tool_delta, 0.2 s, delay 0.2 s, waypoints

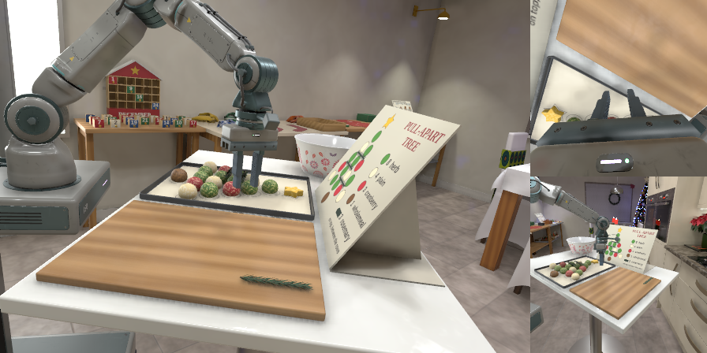R -20 221 707, -1 100 0, -85 -1 -52, 31. Base. Camera 303, 3 28 96, 99 -10 0

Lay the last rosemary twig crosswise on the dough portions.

R574523501500501464500 B500500500
